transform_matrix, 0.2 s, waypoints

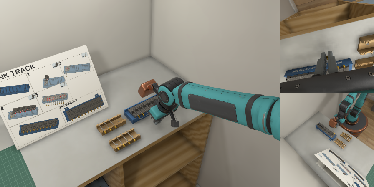R 598 186 37, 32 10 -94, -30 95 0, 7. Camera -108 496 824, 73 -24 -64, -32 -95 0
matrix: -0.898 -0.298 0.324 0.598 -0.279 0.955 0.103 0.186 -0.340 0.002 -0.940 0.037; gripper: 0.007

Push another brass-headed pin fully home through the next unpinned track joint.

matrix: -0.896 -0.297 0.329 0.602 -0.280 0.955 0.100 0.186 -0.344 -0.002 -0.939 0.035; gripper: 0.000
